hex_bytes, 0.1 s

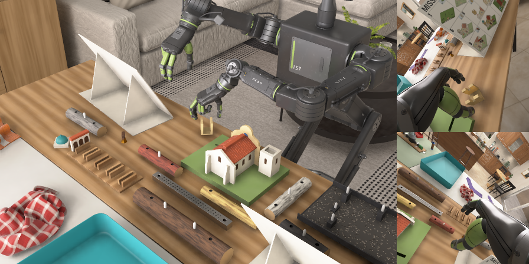R -62 689 1320, -1 100 0, -69 -1 -72, 77, tips 15 1 124, 24 93 125, 6 93 125, -10 40 66, -21 39 59. L 30 945 1464, 0 100 0, 100 0 5, 70, tips 15 -4 124, 24 -89 125, 7 -89 125, -10 -40 66, -21 -39 60. Base. Camera 1789, 0 57 82, 100 0 0

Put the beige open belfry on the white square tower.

8008008008008008003208008008008008008008008008008008008008008008008068008328008008004B88007DA80080181D8037FA821806800800800800800800800800800
